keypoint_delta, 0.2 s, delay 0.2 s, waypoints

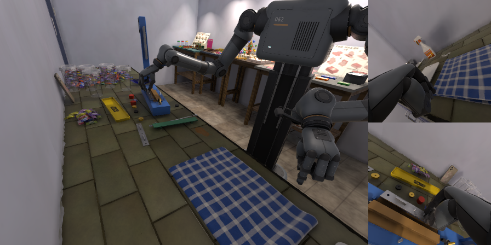R -193 314 905, -6 100 -3, -96 -7 -26, 3, tips 16 36 124, 24 53 124, 6 59 126, -13 40 61. L 317 323 293, -10 94 -32, 31 34 89, 0, tips 24 -44 81, 24 -47 124, 6 -44 75, -13 -41 67. Base. Camera 395, 2 50 87, 100 -4 0

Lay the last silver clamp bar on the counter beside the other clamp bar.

R500484500497500498506501500t503526489i499490496m500483492r500500498 L501500500500500499500500499t500500500i500501500m500500501r500500500 B500500500
